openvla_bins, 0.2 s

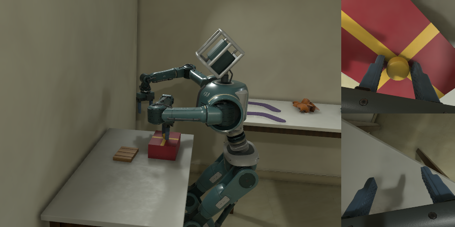R -163 -19 2255, -4 95 31, 80 -16 58, 71. L -30 126 1979, -5 95 30, -35 -30 89, 43. Base. Camera 829, 5 -95 -31

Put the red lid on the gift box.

128 128 128 128 128 128 166 128 127 128 128 128 128 117 128 128 128
